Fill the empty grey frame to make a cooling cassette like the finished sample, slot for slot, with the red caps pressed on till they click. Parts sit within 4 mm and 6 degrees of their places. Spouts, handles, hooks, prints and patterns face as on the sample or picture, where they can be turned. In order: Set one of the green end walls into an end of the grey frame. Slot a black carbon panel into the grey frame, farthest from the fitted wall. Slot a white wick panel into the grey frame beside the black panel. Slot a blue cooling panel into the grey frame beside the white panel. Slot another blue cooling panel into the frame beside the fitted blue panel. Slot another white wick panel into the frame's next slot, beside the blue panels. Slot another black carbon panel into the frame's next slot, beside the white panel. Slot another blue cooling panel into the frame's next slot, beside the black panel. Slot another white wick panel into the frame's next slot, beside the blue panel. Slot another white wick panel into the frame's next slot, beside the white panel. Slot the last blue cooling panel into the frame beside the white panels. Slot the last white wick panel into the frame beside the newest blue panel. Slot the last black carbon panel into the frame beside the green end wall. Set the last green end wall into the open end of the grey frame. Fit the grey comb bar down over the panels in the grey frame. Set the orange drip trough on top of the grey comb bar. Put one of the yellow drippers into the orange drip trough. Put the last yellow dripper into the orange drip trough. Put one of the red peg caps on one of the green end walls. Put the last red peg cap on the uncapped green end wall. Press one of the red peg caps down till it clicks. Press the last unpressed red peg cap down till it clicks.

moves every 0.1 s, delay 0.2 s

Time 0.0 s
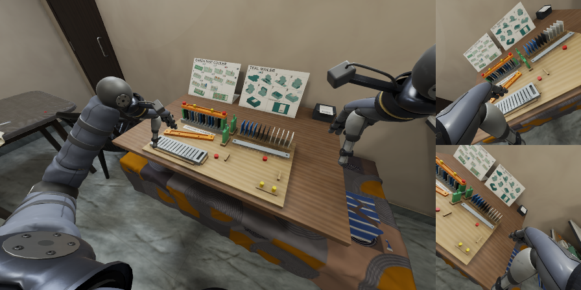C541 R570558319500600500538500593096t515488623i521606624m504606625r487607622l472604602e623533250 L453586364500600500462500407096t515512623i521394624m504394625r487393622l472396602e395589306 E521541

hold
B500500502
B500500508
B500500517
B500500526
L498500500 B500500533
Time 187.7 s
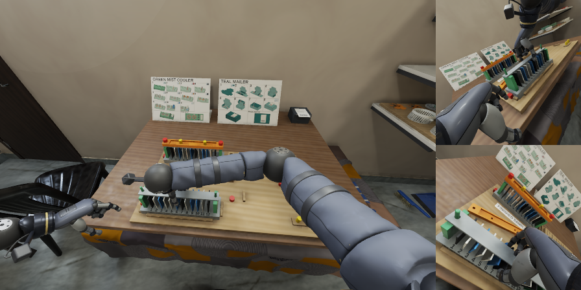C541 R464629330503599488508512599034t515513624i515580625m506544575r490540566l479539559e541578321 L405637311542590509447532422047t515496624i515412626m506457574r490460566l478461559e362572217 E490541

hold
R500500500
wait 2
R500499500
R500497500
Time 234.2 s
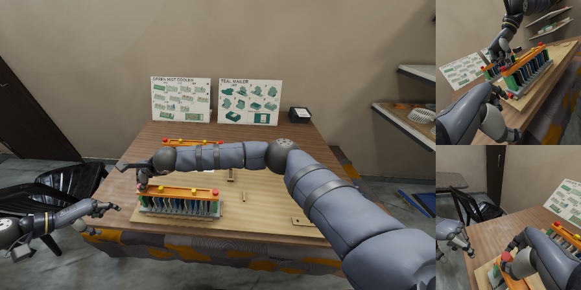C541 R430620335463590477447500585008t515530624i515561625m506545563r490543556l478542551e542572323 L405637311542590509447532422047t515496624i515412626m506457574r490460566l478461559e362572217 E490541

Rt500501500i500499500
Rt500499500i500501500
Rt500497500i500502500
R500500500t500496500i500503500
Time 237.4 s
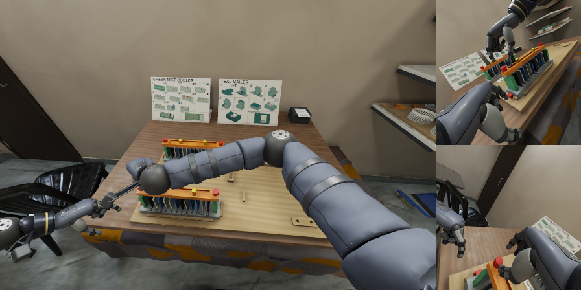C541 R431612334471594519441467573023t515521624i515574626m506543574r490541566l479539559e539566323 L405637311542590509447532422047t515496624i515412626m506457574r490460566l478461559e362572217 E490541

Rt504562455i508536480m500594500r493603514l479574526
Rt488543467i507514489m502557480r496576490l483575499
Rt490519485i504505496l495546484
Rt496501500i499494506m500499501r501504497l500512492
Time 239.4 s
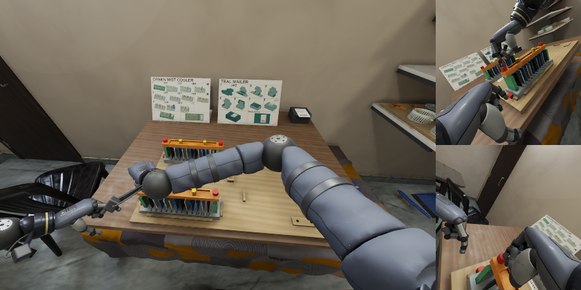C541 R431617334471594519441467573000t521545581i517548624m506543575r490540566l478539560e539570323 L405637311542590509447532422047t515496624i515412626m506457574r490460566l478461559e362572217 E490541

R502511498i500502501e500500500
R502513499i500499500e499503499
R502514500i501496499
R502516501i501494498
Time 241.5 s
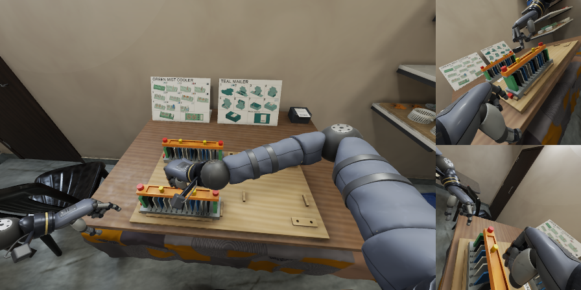C541 R461612330468594514427466560000t521544580i517546624m506543575r490540566l478539560e577561321 L405637311542590509447532422047t515496624i515412626m506457574r490460566l478461559e362572217 E490541

R555500497499491500500e553479469
R552501497500492500500e545475468 Le500499500
R537505498500494500500e529485476
R521510499e514496487
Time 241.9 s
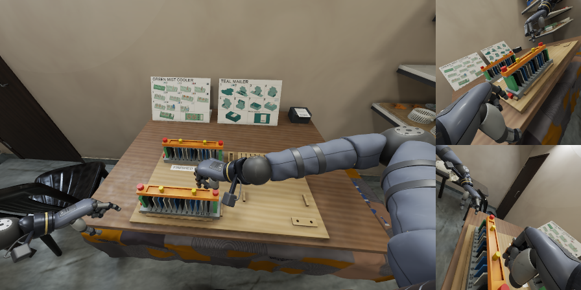C541 R488612328467594509419467549000t521544581i518548625m506543575r490540566l478539560e602554310 L405637311542590509447532422047t515496624i515412626m506457574r490460566l478461559e362572217 E490541

R509509501e505501495
R502504501500499499500
hold
R500500500
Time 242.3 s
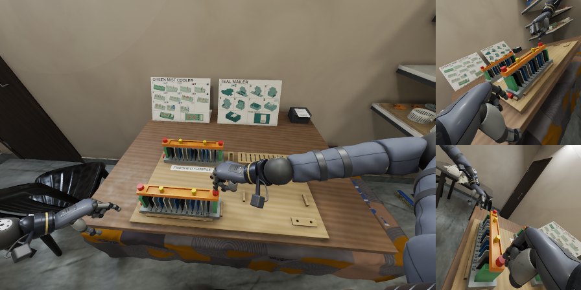C541 R499615327466594507417466544000t521544581i518548625m506543575r490540566l478539560e611551302 L405637311542590509447532422047t515496624i515412626m506457574r490460566l478461559e362572218 E490541

hold
R500503501
R500506501
R501507500
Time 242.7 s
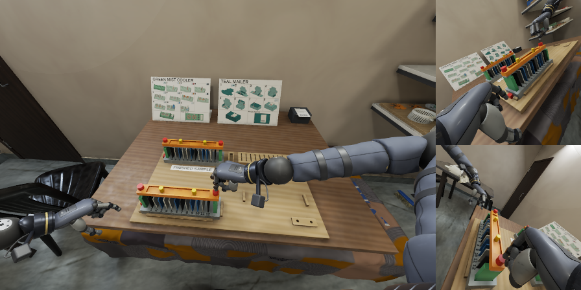C541 R499615327466594507416467544000t521544581i518548625m506543575r490540566l478539560e610551303 L405637311542590509447532422047t515496624i515412626m506457574r490460566l478461559e362572218 E490541

R502506499
R503506498
R503508498
R503510499
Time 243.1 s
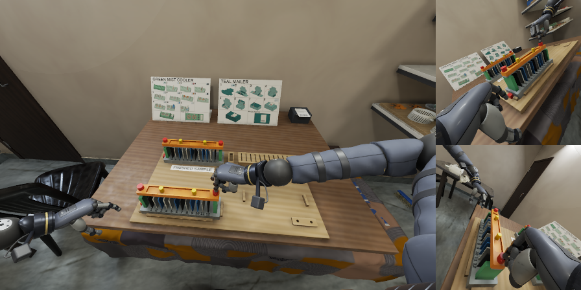C541 R499617328466594507416467543000t521544581i517548625m506543575r490540566l478539560e611552302 L405637311542590509447532422047t515496624i515412626m506457574r490460566l478461559e362572218 E490541

R503512499i500497499
R503514499i500495498
R502516500
Ri501494498
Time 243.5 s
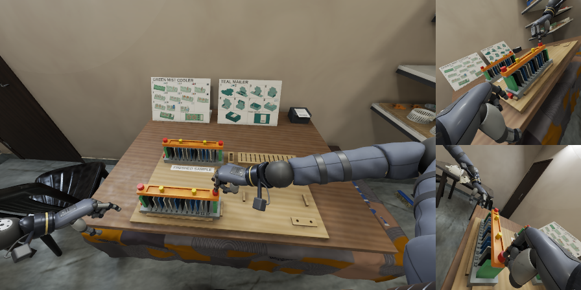C541 R500618327465593508417465543000t521544581i517552626m506543575r490540566l478539560e612554302 L405637312542590509447532422047t515496624i515412626m506457574r490460566l478461559e362572218 E490541

Ri501490497
R502515501i502489496
Ri502490497
Ri501491497
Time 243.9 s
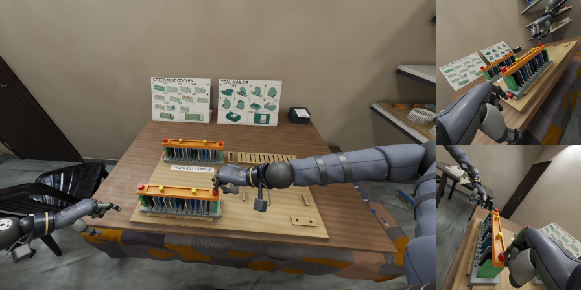C541 R500618328464593508417464543000t521544581i516553626m506543575r490540566l478539560e612555302 L405637312542590509447532422047t515496624i515412626m506457574r490460566l478461559e362572218 E490541

R502509500i502489496
R502500500
R502485500i501492497
R504468498i501494498
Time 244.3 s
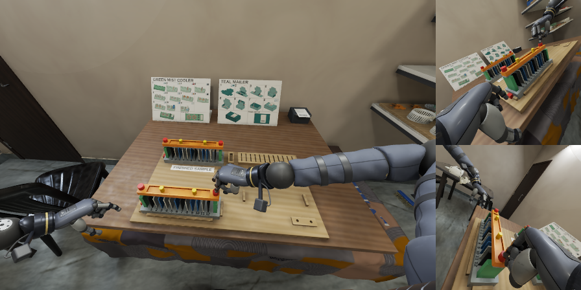C541 R500618327465593508417465543000t521544581i517551625m506543575r490540566l478539560e612554301 L405637312542590509447532422047t515496624i515412626m506457574r490460566l478461559e362572218 E490541

R513461493i500498499
R523464488i500501500
R530470486e525473463
R533475486i500502501e528487457
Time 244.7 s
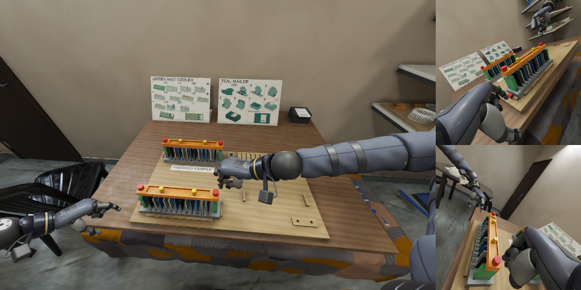C541 R503607326466594507416467544000t521543580i518543623m506543575r490540566l478539560e614544297 L405637311542590509447532422047t515496624i515412626m506457574r490460566l478461559e362572217 E490541

R526482488e524502463
R517489491e517511474
R509496496i499502501
Ri499502501
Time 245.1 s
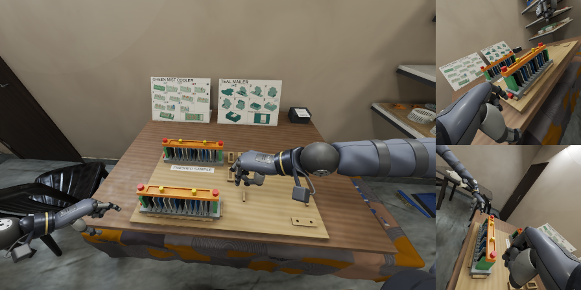C541 R515596320466594508417466544000t521544581i518545624m506543575r490540566l478539560e625538281 L405637311542590509447532422047t515496624i515412626m506457574r490460566l478461559e362572218 E490541

R500500501
hold
hold
Rt500500506i499508502m500500503
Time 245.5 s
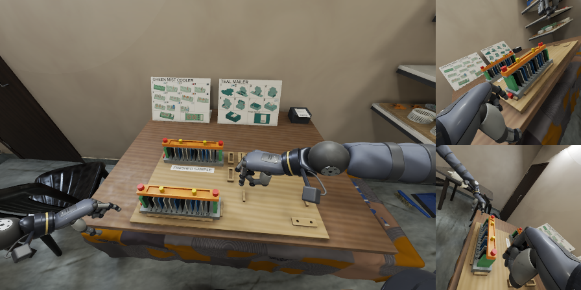C541 R518595319467594507416467544000t521544581i517547624m506543575r490540566l478539560e627540277 L405637311542590509447532422047t515496624i515412626m506457574r490460566l478461559e362572217 E490541

Rt498493527i499526505m499503519r500499511l501499504
Rt496470541i500544502m498524541r499505535l501499523
Rt495452535i504544499m498547544r498540553l497522545
Rt497456517i505533495m499558529r496567541l493556540
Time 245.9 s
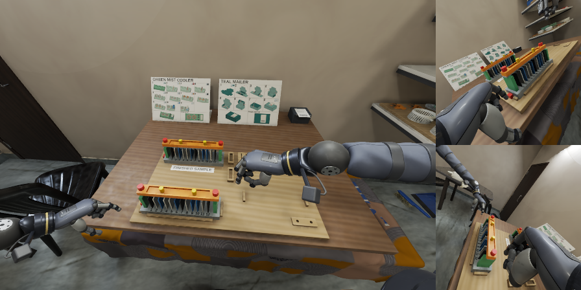C541 R518595319467594507416467544000t520542598i516564628m506544587r490539573l478538562e627540278 L405637311542590509447532422047t515496624i515412626m506457574r490460566l478461559e362572218 E490541

Rt498471502m500535510r497558518l493559520
Rt499486498m500520501r501528501l497543498
Rm500507499r501510498l500518494
Rl501508496
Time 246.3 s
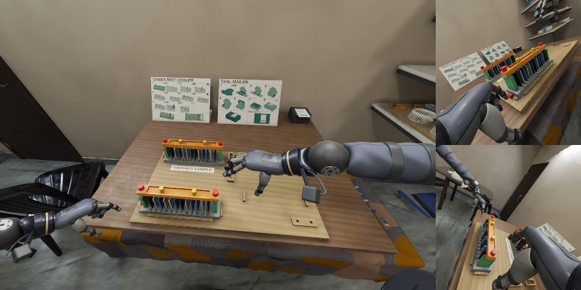C541 R518595319467594507416467544093t515492624i521601626m504600626r486601623l471592608e627540278 L405637311542590509447532422047t515496624i515412626m506457574r490460566l478461559e362572218 E490541

hold
hold
hold
hold
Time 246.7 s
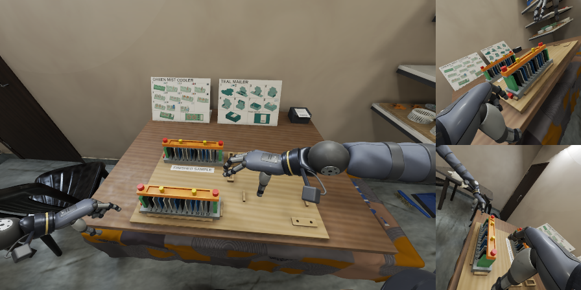C541 R518595319467594507416467544096t515488623i521601626m504606625r487607621l472604603e627540278 L405637311542590509447532422047t515496624i515412626m506457574r490460566l478461559e362572218 E490541

hold
hold
hold
hold
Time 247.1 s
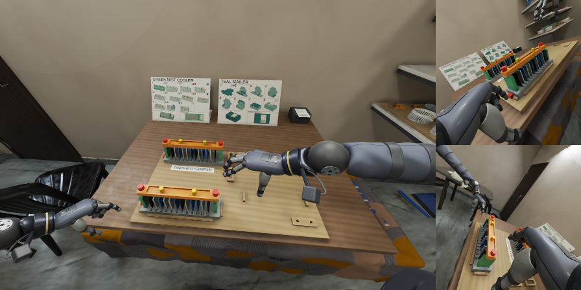C541 R518595319467594507416467544096t515488623i521601626m504606625r487607621l472604602e627540278 L405637311542590509447532422047t515496624i515412626m506457574r490460566l478461559e362572218 E490541

hold
hold
hold
hold
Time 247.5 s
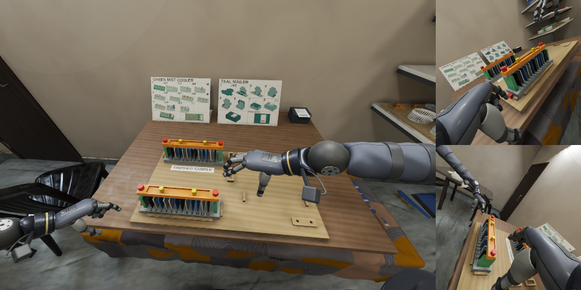C541 R518595319467594507416467544096t515488623i521601626m504606625r487607621l472604602e627540278 L405637311542590509447532422047t515496624i515412626m506457574r490460566l478461559e362572218 E490541

done
